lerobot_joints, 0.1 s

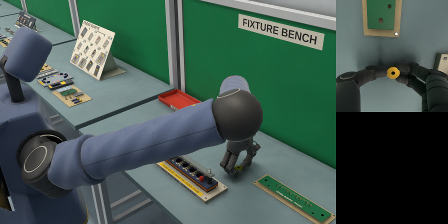R joints 124 42 -127 110 -70 18 -34, 733 -284 10, 0 0 -100, -99 -12 0, 17, tips 0 -21 158, 15 19 159, -15 19 160. Torso joints 465. Base. Camera -38 -1177 927, 41 77 -49, 87 -50 -5
{"j1.pos": 123.6, "j2.pos": 41.8, "j3.pos": -126.6, "j4.pos": 109.8, "j5.pos": -69.6, "j6.pos": 18.2, "j7.pos": -33.6, "grip.pos": 11, "thumb_x.pos": 0.0, "thumb_y.pos": -20.8, "thumb_z.pos": 158.2, "index_x.pos": 15.2, "index_y.pos": 18.8, "index_z.pos": 159.2, "middle_x.pos": -15.2, "middle_y.pos": 19.0, "middle_z.pos": 160.2, "t1.pos": 465.4, "forward.pos": 0.0, "left.pos": 0.0, "turn_left.pos": 0.0}

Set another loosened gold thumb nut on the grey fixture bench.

{"j1.pos": 123.6, "j2.pos": 41.7, "j3.pos": -126.6, "j4.pos": 109.7, "j5.pos": -69.6, "j6.pos": 18.2, "j7.pos": -33.8, "grip.pos": 2, "thumb_x.pos": 0.0, "thumb_y.pos": -17.8, "thumb_z.pos": 156.1, "index_x.pos": 15.2, "index_y.pos": 15.2, "index_z.pos": 157.5, "middle_x.pos": -15.2, "middle_y.pos": 13.3, "middle_z.pos": 157.8, "t1.pos": 465.4, "forward.pos": 0.0, "left.pos": 0.0, "turn_left.pos": 0.0}
